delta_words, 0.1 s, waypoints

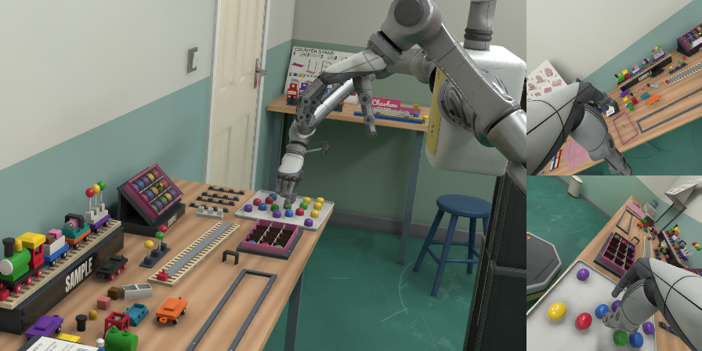R 148 749 2271, -1 100 0, -33 0 -94, 18, tips 15 27 134, 16 75 135, 7 47 80, -11 44 71. L 160 295 1356, 0 100 0, 99 0 -14, 104, tips 9 10 133, 25 -112 135, 6 -113 135, -11 -113 131. Base. Camera 802, 2 28 96, 100 -8 0

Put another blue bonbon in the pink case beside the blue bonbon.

R away 4 tipaway 0 open 1t500500500i500500500m500500500r500500499 L left 1 down 1 near 1 B500501500
